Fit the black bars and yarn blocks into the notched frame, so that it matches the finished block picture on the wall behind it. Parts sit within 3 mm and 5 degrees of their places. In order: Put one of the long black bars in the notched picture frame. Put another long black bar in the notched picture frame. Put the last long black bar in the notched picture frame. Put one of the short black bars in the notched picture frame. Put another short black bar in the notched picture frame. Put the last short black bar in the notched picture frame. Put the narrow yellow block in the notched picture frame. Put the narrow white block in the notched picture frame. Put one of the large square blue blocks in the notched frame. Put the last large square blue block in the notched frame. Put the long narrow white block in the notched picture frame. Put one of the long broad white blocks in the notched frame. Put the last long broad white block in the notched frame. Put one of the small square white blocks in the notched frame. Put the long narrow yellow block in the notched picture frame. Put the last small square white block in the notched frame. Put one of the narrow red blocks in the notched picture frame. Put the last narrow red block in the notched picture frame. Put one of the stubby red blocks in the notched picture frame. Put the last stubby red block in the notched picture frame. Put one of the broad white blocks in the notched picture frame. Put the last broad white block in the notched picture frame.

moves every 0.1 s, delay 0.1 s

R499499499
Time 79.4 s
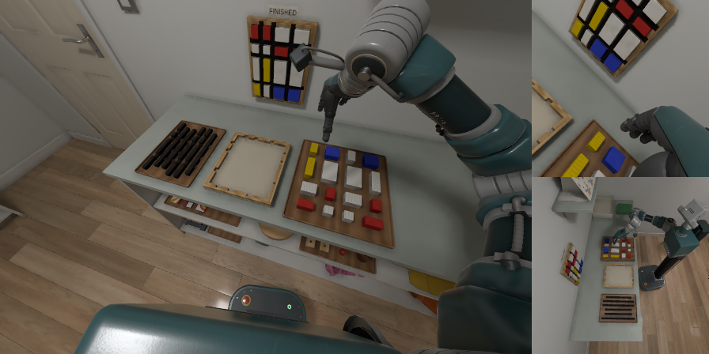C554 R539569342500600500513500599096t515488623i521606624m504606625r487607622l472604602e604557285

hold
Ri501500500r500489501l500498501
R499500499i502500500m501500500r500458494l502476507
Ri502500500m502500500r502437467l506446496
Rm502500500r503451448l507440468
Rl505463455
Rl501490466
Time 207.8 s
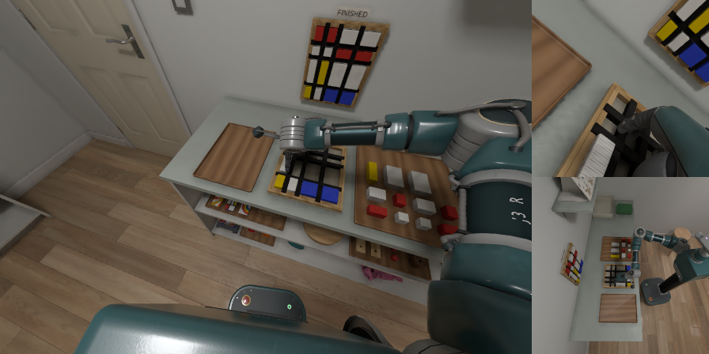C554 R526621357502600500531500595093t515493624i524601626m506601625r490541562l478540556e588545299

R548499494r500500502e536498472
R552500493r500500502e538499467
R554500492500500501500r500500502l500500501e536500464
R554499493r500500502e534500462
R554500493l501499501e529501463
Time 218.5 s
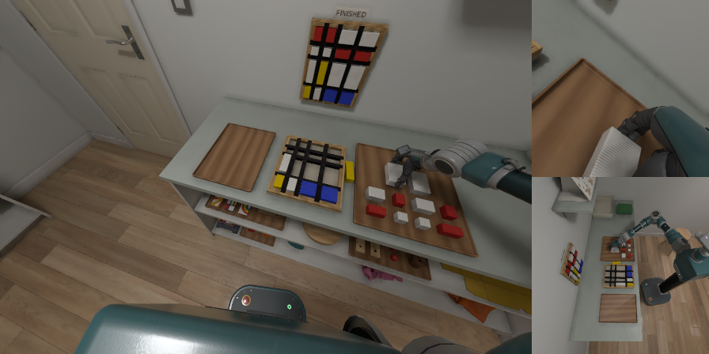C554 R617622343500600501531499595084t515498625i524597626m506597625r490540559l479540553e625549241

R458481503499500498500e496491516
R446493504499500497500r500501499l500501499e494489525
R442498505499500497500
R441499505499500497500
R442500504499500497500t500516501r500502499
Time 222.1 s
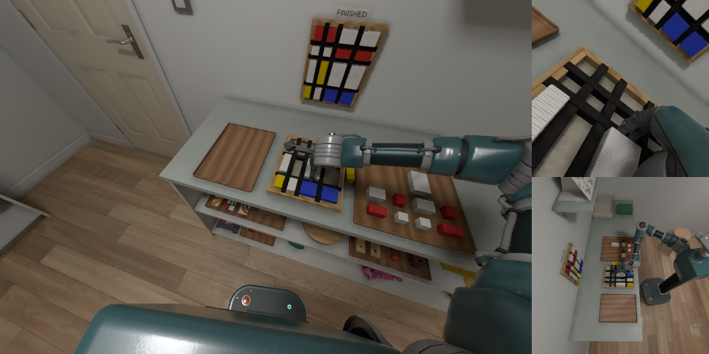C554 R545626349500600501531499595084t515498625i524597625m506597625r490543556l478542551e605548285

R499500499t500504500i500498500m500498500
Rt500499500i500501500m500501500
R499500500t500499500i500501500
Rt500499500i500502500m500502500
Rt500499500i500503500m500503500
R499498500i500502500m500503500
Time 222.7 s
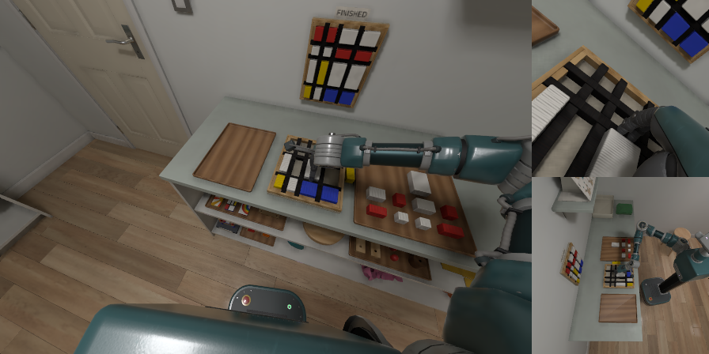C554 R545626349500600501531499595089t514495624i524600625m506599625r490543556l478542551e605548285

R499495499m500503500
R499490499t500499500r500499502l500499501
R500487499r500498504
R508487498t500499500m500499500r500499503l501498505e505491493
R517490497m500499500r500499506l501499504
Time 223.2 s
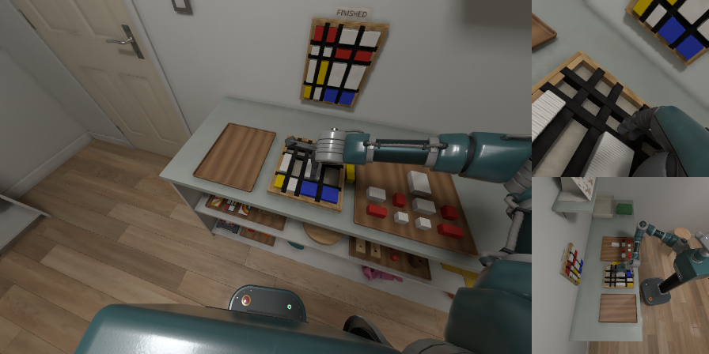C554 R546623349500600501531499595093t514494624i524601625m506602625r490541559l478541552e605546284

R530494495
R540497493r500499505l500500502
R549499492r500500502e526500462
R553499491t501499500r500500502l500500502e524500459
R555499491e522502457
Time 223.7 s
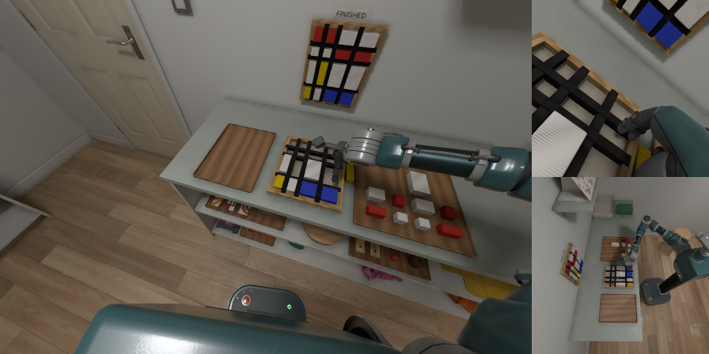C554 R566621346500600501531499595093t514493624i524601625m506601625r490540565l478539557e615545270

R554500491l500500502e519505458
R555499492e515505461
R555500491e512505463
R555499491
R554499491500500500500
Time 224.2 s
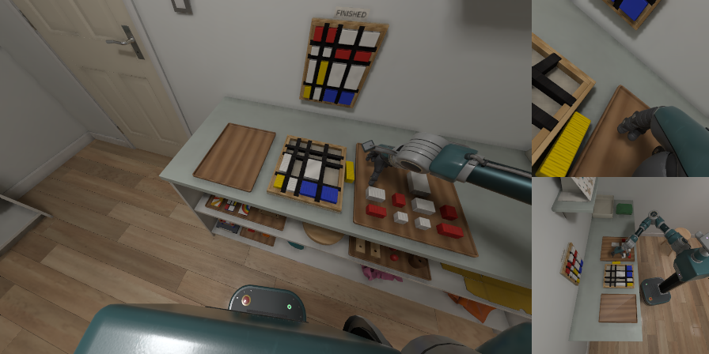C554 R596621342500600501531499595094t515492624i524601625m506601625r490540566l478539559e624546249

R554499491
R554499491
R551499492500500500500
R546500492
R540501493
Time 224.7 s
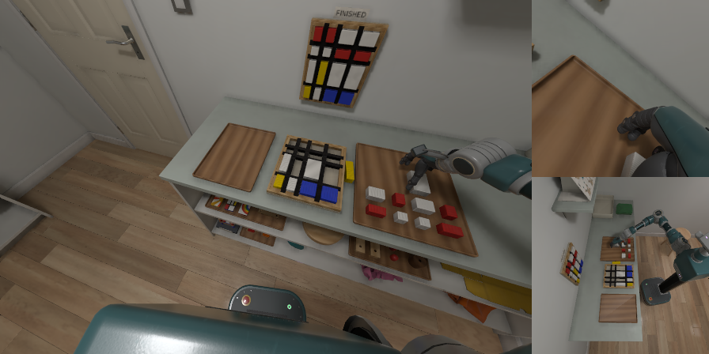C554 R624621338499600501531500595094t515492624i524601625m506601625r490540566l478539559e626550235

R532503494
R522506496
R513509497
R505506498
R501502499
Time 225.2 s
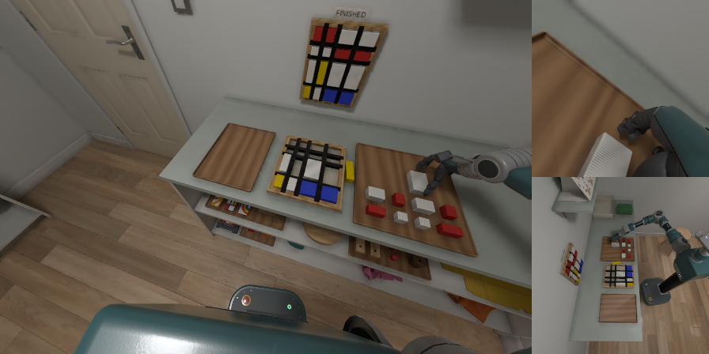C554 R638624336500600500531500595094t515492624i524601625m506601625r490540566l478539559e626551232

hold
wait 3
R499501501
R500504502
R500507501
R499508500
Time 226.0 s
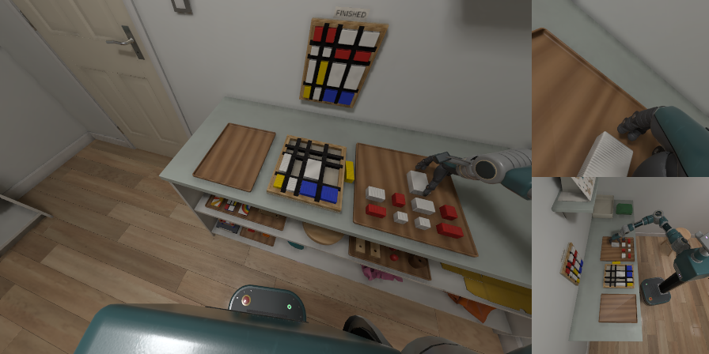C554 R638626336500600500531500595094t515492624i524601625m506601625r490540566l478539559e626551234

R498509499
R499508499
R499504499
hold
hold
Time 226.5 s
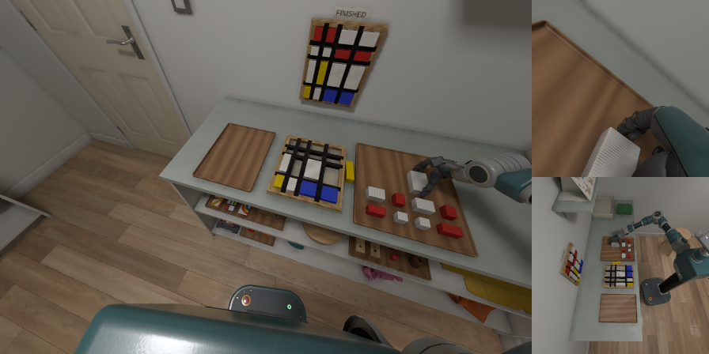C554 R638629337500600501531500595094t515492624i524601625m506601625r490540566l478539559e626552235

hold
Rt500506500i500495500m500494500
hold
Rt500505500i500495500m500494500
Ri499499501m500498501
Rt500511502i499496501m500496500r500500498l501500499
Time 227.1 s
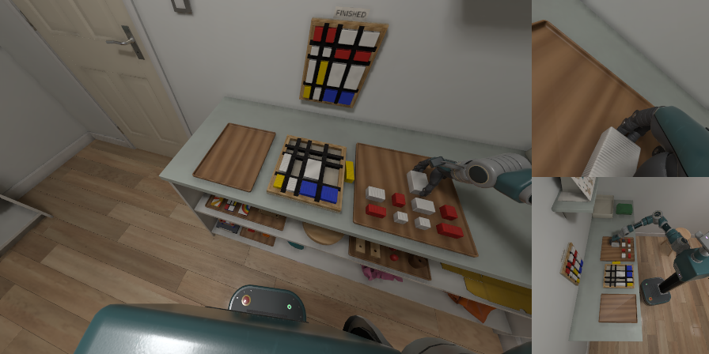C554 R638629336500600501531500595086t515495624i524596625m506596625r490540566l478539559e626552235

Rt500518502i499492501m500492500r500500497l501500497
R499498499t500519502i500491501m500491500
R499496499t500519501i500490501m500490500r500500497l501500497
R498490499r500500497
R498482499l500500498
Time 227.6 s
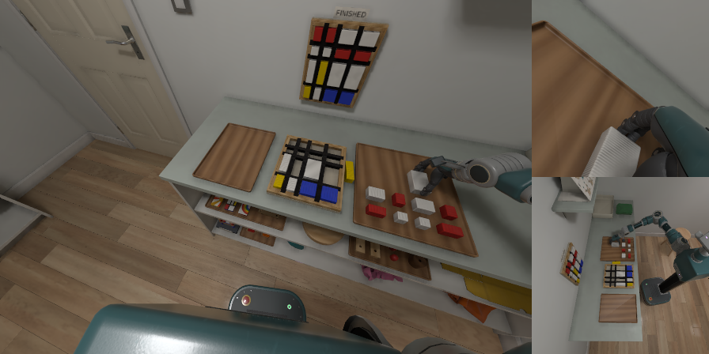C554 R638628336500600501531500595084t515497624i524596626m506596625r491540562l479540556e626551234

R493475500r499500497l500500498
R485470501499500499500
R471474502r500501497l500501498
R457485503499500498500
R449495505499500497500
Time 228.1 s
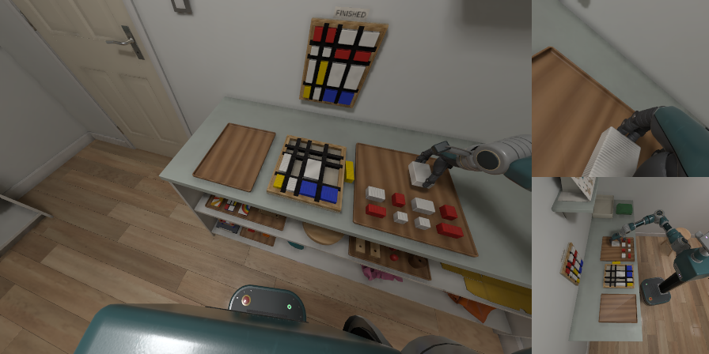C554 R630616337501600500531500595084t515497624i524596626m506596625r490541558l479540553e626550232

R446499505499500497500t501519501r500501499l500501499e498494516
R445499505499500498500e497492521
R445499504499500498500
R446500504499500498500r499501499l500501499
R446499504499500498500
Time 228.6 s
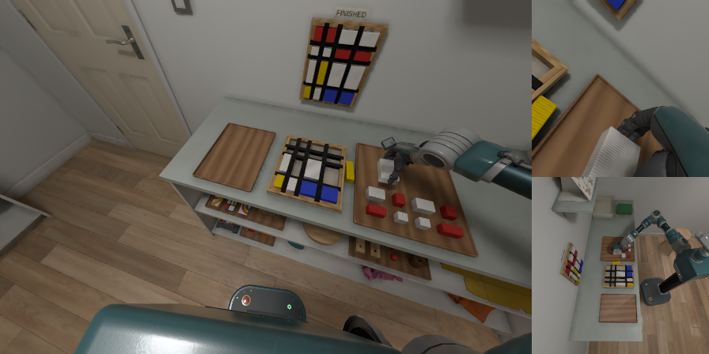C554 R602616340506600498531500595084t515497624i524596626m506596625r490542557l478541552e625548241

R445499504499500497500
R445499505499500497500e487492539
R448500504499500498500e484490539
R453499504499500498500
R459501503499500498500
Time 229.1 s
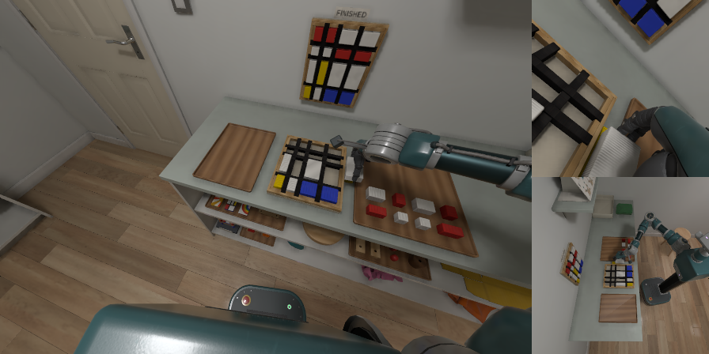C554 R575616343510599496531500595084t515497624i524596626m506596625r490542556l478542551e619544261

R465505502
R475509501500500499500
R485512500
R493511499
hold
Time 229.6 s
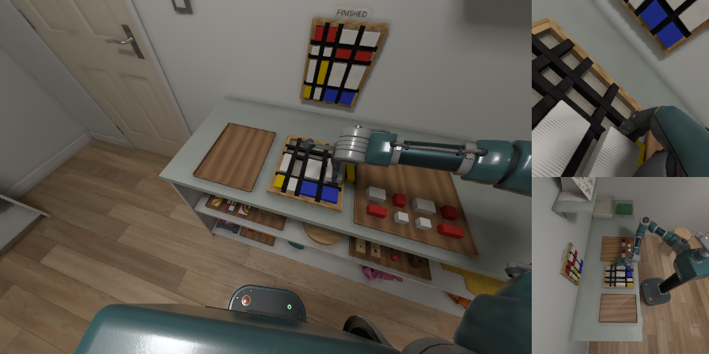C554 R562620344513599496532500595084t515497624i524596626m506596625r490542556l478542551e612545275

R499501499
hold
hold
R499500500500500499500
R499502499500500498500
R499505499
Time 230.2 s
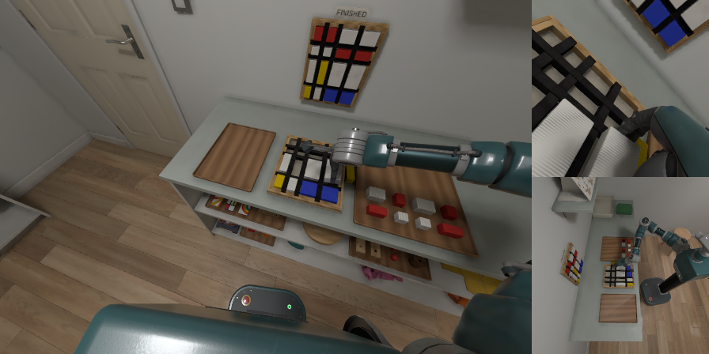C554 R561621344513599496532500595084t515497624i524596626m506596625r490542556l478542551e612545276

R499506499
R499505500
R498504500
R498504500
R499504499500500501500
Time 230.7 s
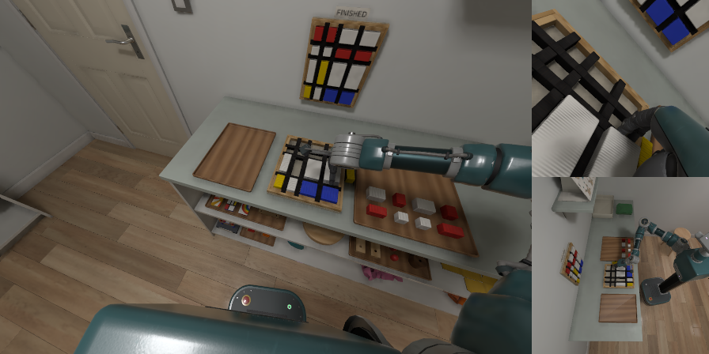C554 R561624344514599496532500595084t515497624i524596626m506596625r490542556l478542551e611547277

R502504498502500507500e510502487
R504504497505500513500e516504477
R503502497504500510500e512504482
hold
hold
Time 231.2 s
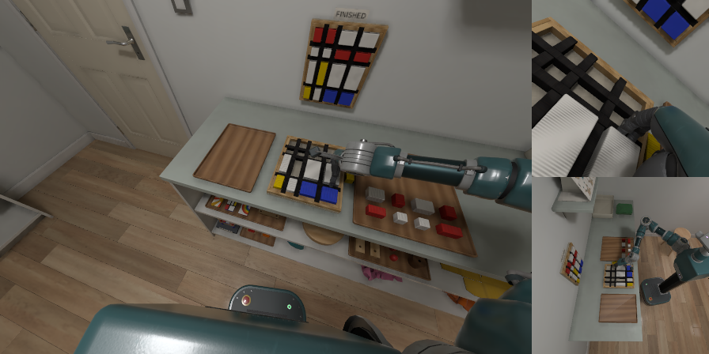C554 R562627344501600500532500595084t515497624i524596626m506596625r490542556l478542551e615549271

R499499500500500500500
hold
Rt502514502i499493501m500493500
R499500499t500505501i500498500m500498500
Rt499500500i500501500m500501500
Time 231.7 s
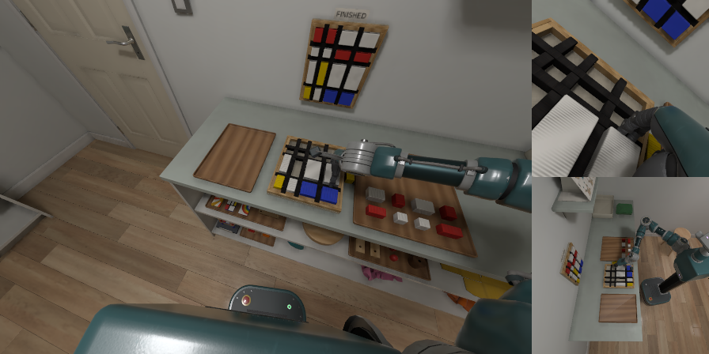C554 R562627344501600500532500595084t516497625i524596626m506596625r490542556l478542551e615550270

Rt499499500i500501500m500502500
Rt500499500i500502500m500502500
Rt500498500i500502500m500502500
R499499500t500498500i500502500m500503500
R499497500m500503500
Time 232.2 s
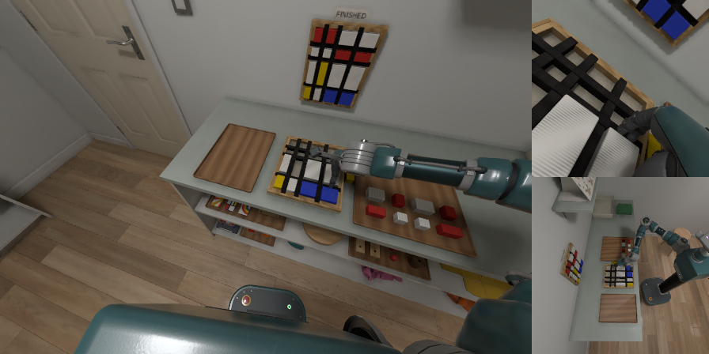C554 R562627344501600500532500595090t515494624i524599625m506599625r490542556l478542551e615550271

R499494500m500503500
R499491499i500501500m500501500r500498503l500500503
R499489498r500498506l500499504
R499492499l501497506
Rr500500502l501498503
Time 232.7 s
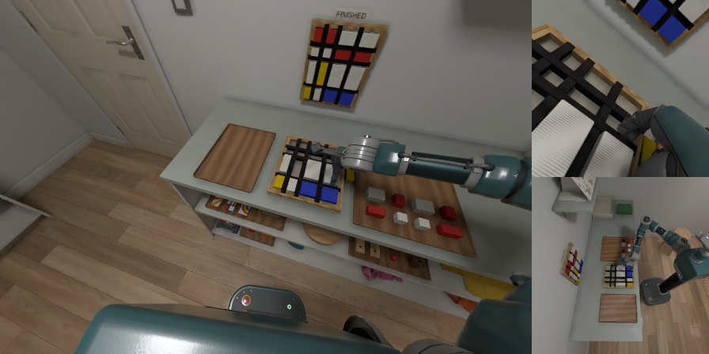C554 R562624344501600500532500595094t515493624i524601625m506602625r490540560l478541554e615548270

Rr500500502l500500502
Rr500500502l500500502
R499498498t500503500i500497500m500497500r500500504l501499503
R504495494t500509500i500491500m500491500
R511492489t500512500i500488500m500488500
R520494481t500511500i500489500m500488500
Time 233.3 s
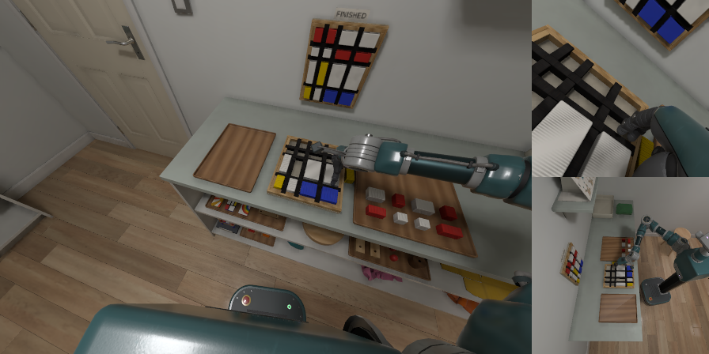C554 R564622342501600500531500595081t515499625i524594626m506595625r490540566l479539559e617548266

R527497475t500511500i500488500m500488500
R533499470t500512500i500488500m500488500
R536500468t500511500i500488500m500488500
R537500466t500510500i500493500m500489500
R538500465t500507500i500495500m500495500
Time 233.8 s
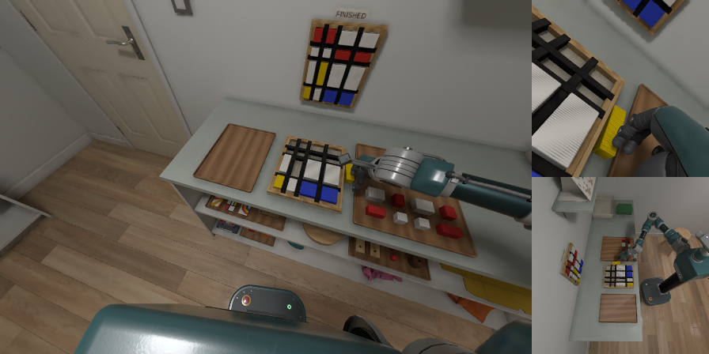C554 R580621328501600500532500595044t515517625i524575626m506576625r490540566l479539560e625551240

R538500465499500501500t500503500i500497500m500497500
R537500466t500499500i500499500
R534499469t500505499i499496499m500496499r500500499l500500499e495512444
R530500472t500502500i500499500m500499500r500500501l499500500e493513449
R525502476t500504500i500498500m500499500r501500500l500500499e492511459
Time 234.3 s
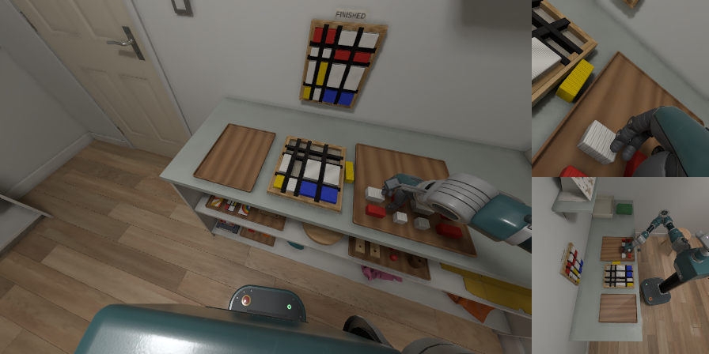C554 R599620311500600500531500595032t515523624i524570625m506570625r490540565l479539559e624556210

R521504480t500499500i500501500m500501500r500500501l501500500
R515508486m500501500l501500500
R509509492i500501500
R503506496
R500502499
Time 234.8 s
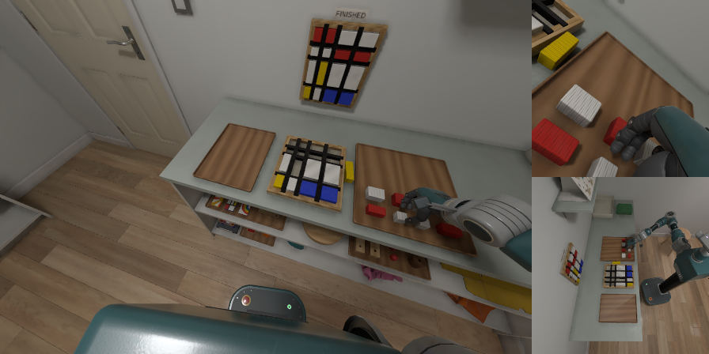C554 R608623304500600500531500595033t515523624i524571625m506571625r490540566l479539559e622558202

hold
hold
hold
hold
R498502501
R498505502
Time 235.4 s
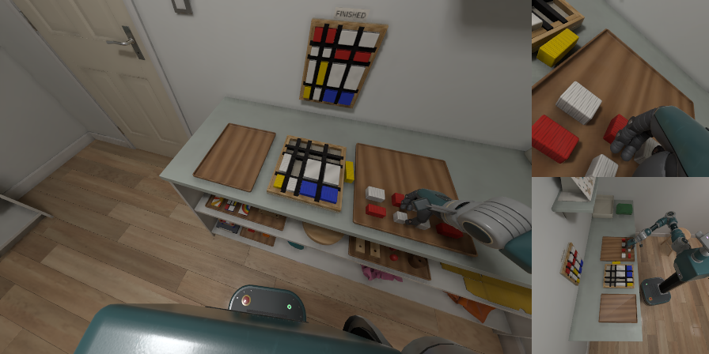C554 R608624304500600500532500595033t515523624i524571625m506571625r490540566l479539559e622558202

R498508501500499499500
R499509500
R499509499
R499508500
R499505500
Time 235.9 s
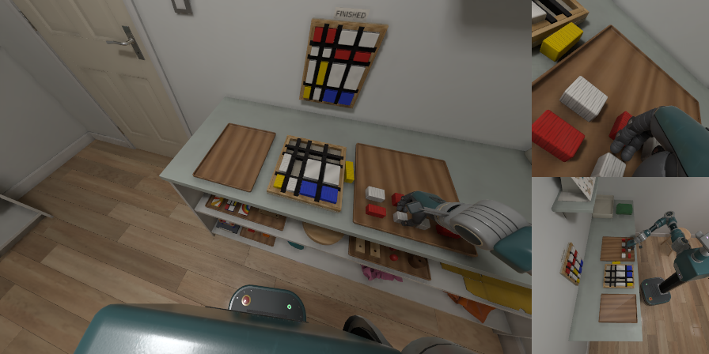C554 R608629304500600500531500595033t515523624i524571625m506571625r490540566l479539559e622557204

hold
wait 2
Rt500505500i500496500m500496500
hold
Ri500495500m500496500
Rt500499500i500495500
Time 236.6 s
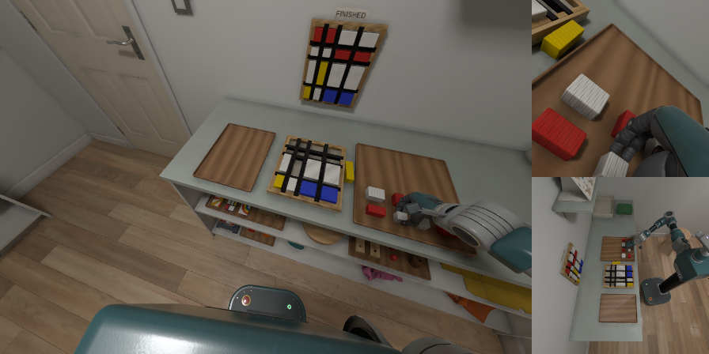C554 R608630304500600500531500595027t515526624i524568625m506568625r490540566l479539559e623557204

Rt500505499i500498500r500500499
Rt501513497i499496499m500496499r500500497l500500498
Rt502519495i499494498m500494498
Rm500493497r500500497l501500497
R499499499i499491498m500491497r500500497
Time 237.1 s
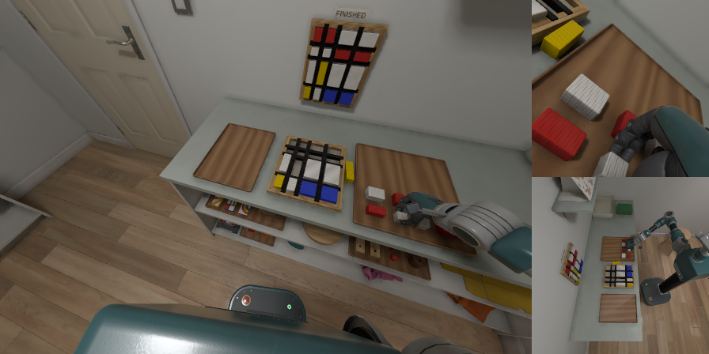C554 R608630304500600500531500595024t515528624i524567626m506567625r490540564l479539558e623557204

R498496499r500500497l501501498
R498490500r500500497l500500498
R498481500i499491497r500500497l500500498
R494474504
R485471511r500501497l500501498
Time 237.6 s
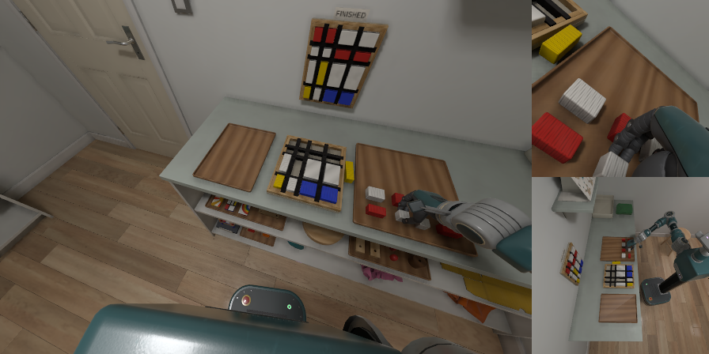C554 R608625304500600500531500595024t515528624i524566626m507566625r490540560l479539554e622557203

R474476522500500500500
R463488531
R458497537t502517495r500501499l500501499
R456500538
R456499537e497486565
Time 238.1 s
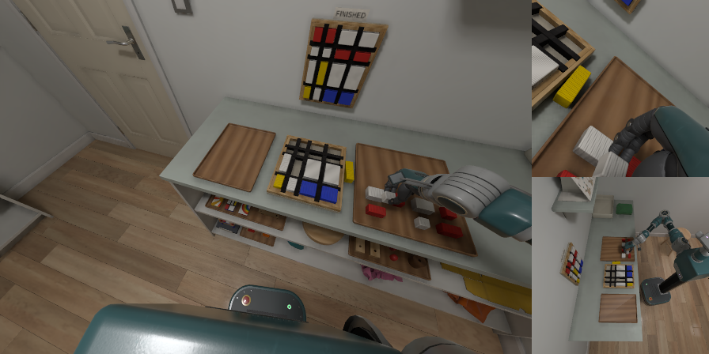C554 R593616317500600499531500595024t515527624i524566625m507566625r490541557l478541552e626553222

R456499536r499501499l500501499e493485563
R456498536e487487562
R456499536e482490560
R456499536e477492558
R456499535e474496554
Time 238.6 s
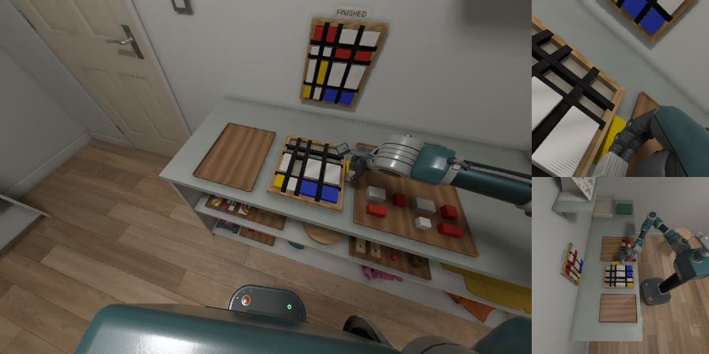C554 R569616339500600499531501595024t515528624i524566625m507566625r490542556l478542551e619545263

R456499535e471497550
R456499536e466498548
R456499536e464499544
R457499535e462500540
R458499534
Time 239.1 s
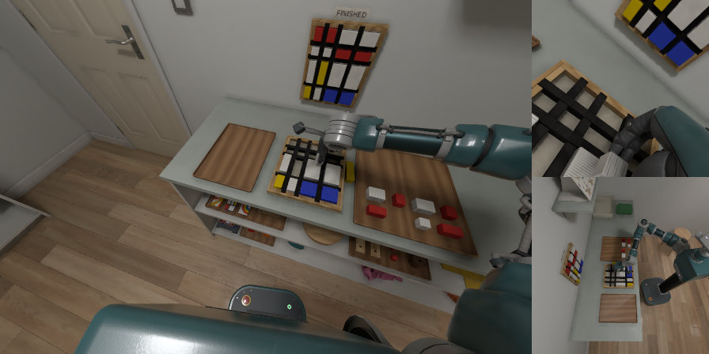C554 R549616356501600499531501595024t515528624i524566625m507566625r490542556l478542551e605544284

R461499532
R466501527
R472506522
R480511516
R489515509e485508509
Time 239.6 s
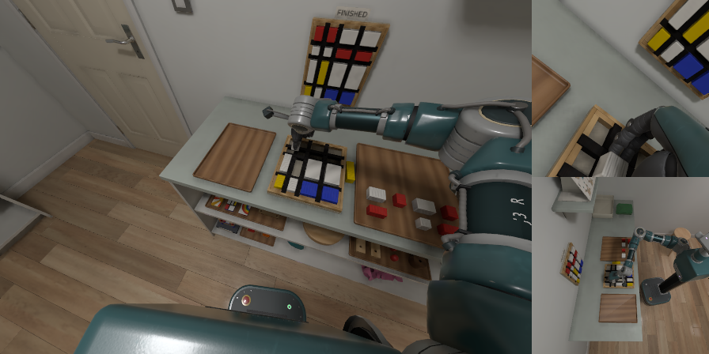C554 R529618373501600499531501595024t515528624i524566625m507566625r490542556l478542551e585548301

R495512503
hold
R499501499
hold
hold
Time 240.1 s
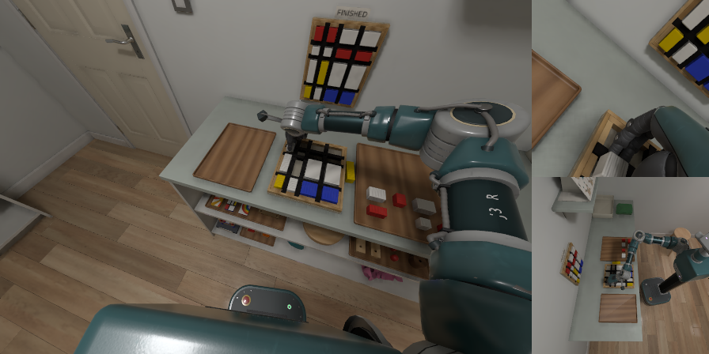C554 R527622375500600499531501595024t515528624i524566625m507566625r490542556l478542551e583549302

R500501499500501499500
R500503500500501498500
R500504500
R499504500
R500505499
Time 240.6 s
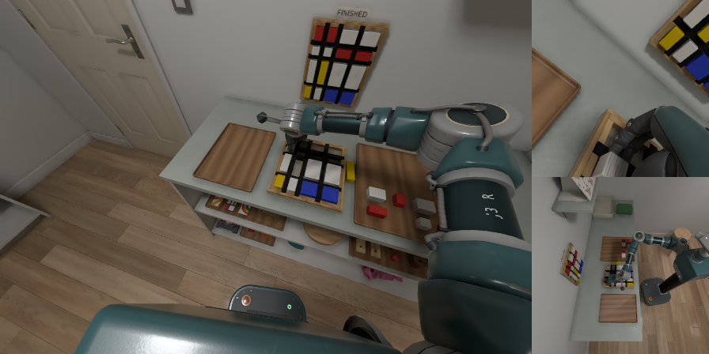C554 R528624376502600499532500595024t515527624i524566625m507566625r490542556l478542551e582549302

R499505499
R499505499
R499504499
R499503499
hold
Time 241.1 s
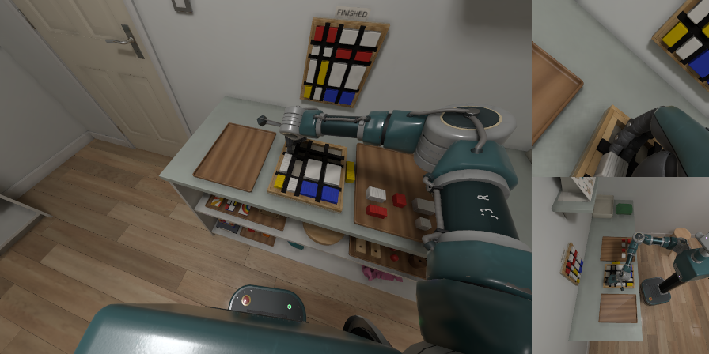C554 R528626376502600499532500595024t515527624i524566625m507566625r490542556l478542551e582551303

hold
R499500498t501509498i499496499m500496498
Rt500499500i500499500m500499500
Ri500501500m500501500
Rt500499500i500501500m500502500
Rt500499500i500502500m500502500
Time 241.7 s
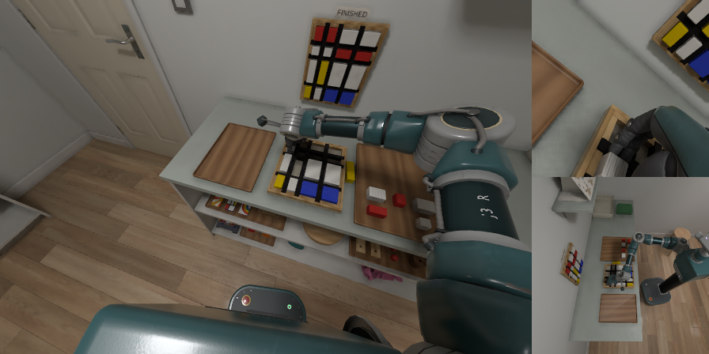C554 R527626375502600499532500595027t515525624i524567625m507567625r490542556l478542551e582551303

R499500500t500498500i500503500m500502500
R499498500t500498500i500503500m500502500
R499495500t500498500i500503500
R499490499r500499502l500499501
R499488499r501497503
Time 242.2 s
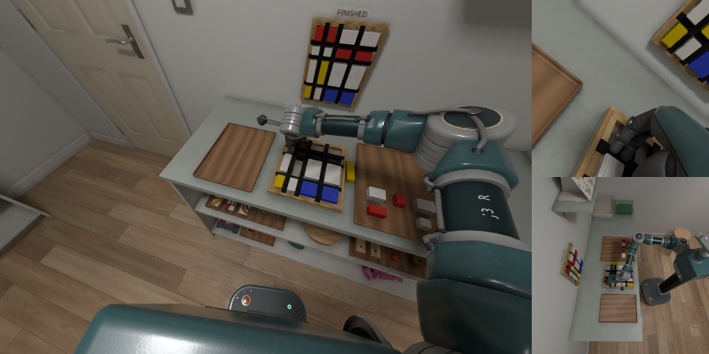C554 R528625375502600499532500595032t515523624i524571625m507570625r490542556l478542551e582551303

R499491499r500499505l501498505
Rr500500504l501499503
Rr500500503l501499505
Rr500500502l500499504
R500499499t500497500i500503500m500503500r500500502l500499504
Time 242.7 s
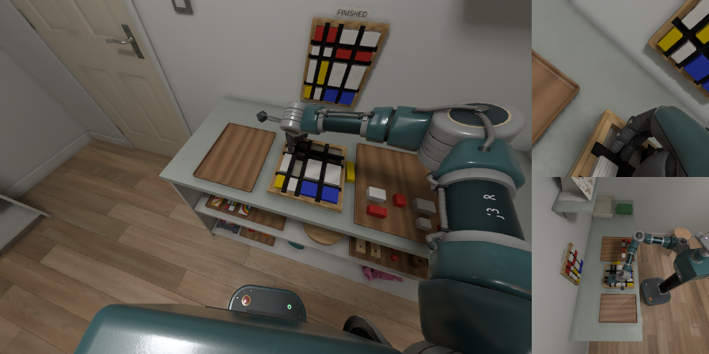C554 R528622375502600499532500595033t515523624i524571625m507571625r490540562l478539557e582549302

R506496496t500491500i500508500m500509500r500500502
R513492493500499500500t500486500i500513500m500514500r500500502
R523493488t500483500i500516500m500517500r500500502e523492486
R531497484500499500500t500482500i500517500m500517500r500500502e529493481
R539499481500498500500t500483500i499513501m499516500l501500500e535496475
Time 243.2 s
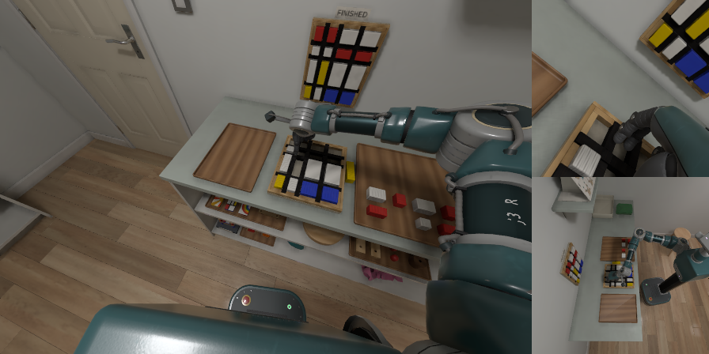C554 R535621372502600499531500595066t515506624i524588625m507588626r490540565l478539559e588548299

R543500479500497501500i499509500e538500470
R545499479i500505500e537500467
R546500478500498500500e534499465
R545500478500498500500e532500463
R544499479500498500500e529502462
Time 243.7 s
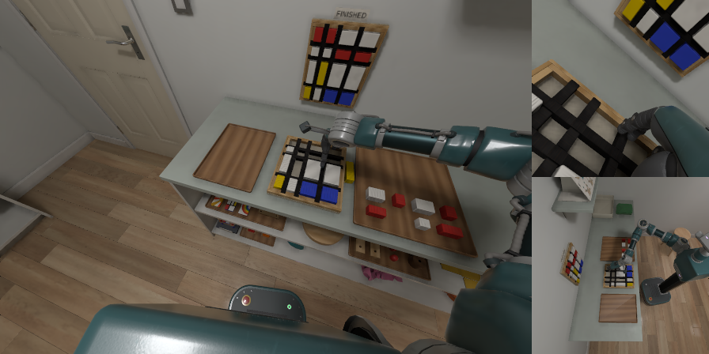C554 R558621361501600500527500596094t515492624i524601626m506601626r490540566l479539559e606546282

R541499481500498500500e525501463
R536501482500498501500e519501468
R530503485e516502471
R524506488500499500500
R515511492
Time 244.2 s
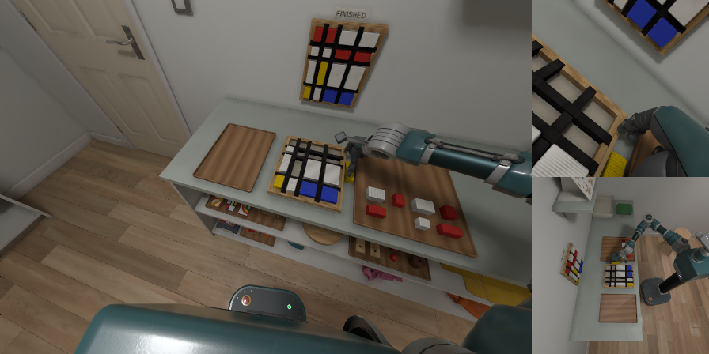C554 R578622352499600500524500597094t515492624i524601626m506601626r490540566l479539559e618547264

R508512495
R503507498
hold
hold
R499506499500499500500
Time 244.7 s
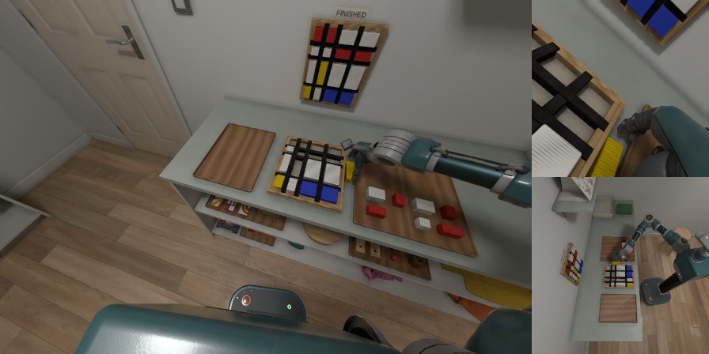C554 R581625350500600500523500597094t515492624i524601626m506601626r490540566l479539559e620549260

R499513499
R499514499
R499510499
hold
hold
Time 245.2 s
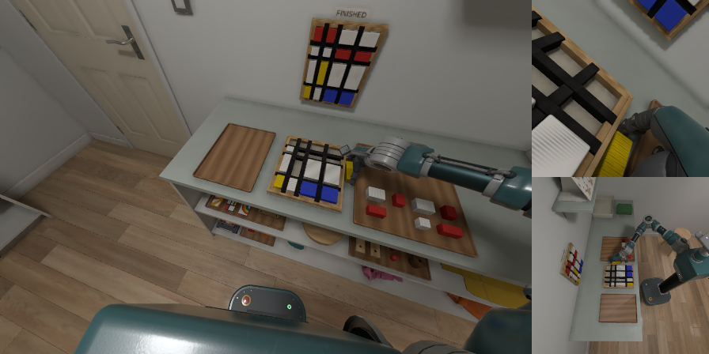C554 R581631350500600500522500597094t515492624i524601626m506601626r490540566l479539559e620551261

R499499499
hold
Rt500503500i500498500m500498500
Rt500505500i500496500m500496500
Rm500496500
Rm500495500
Ri500501500m501500500
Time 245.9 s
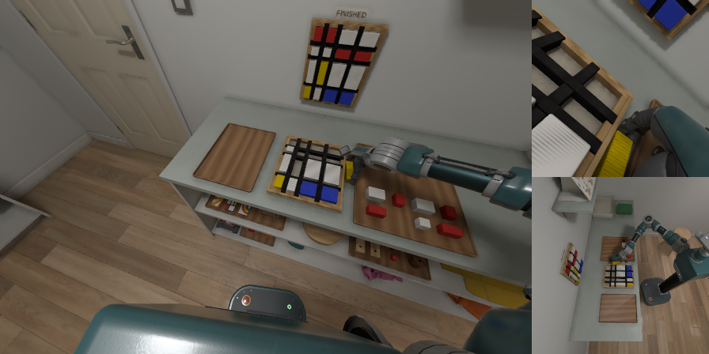C554 R581631350500600500522500597087t515496624i524598626m506598625r490540566l479539559e620551261

Rt500509501i500498500m500498500r500500499l500500499
Rt500516502i499494501m500494500r500500497l500500498
Rt500519502i499491502m500490500l501500497
Rr500500497
R499497499i500490501m500489500r500500497l501501497
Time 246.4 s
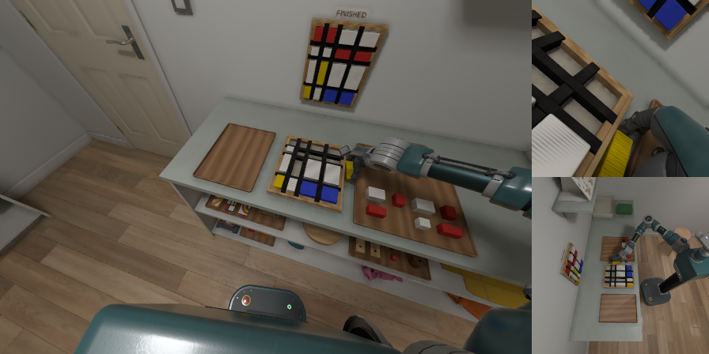C554 R581631350500600500522500597084t515499625i524598626m506598625r490540563l479539557e620551261

R499494499r500500497
R499487499t501518501r500500497l500500498
R498479499i499492501r500500497l500500498
R493472500e499488500
R485469500500501500500
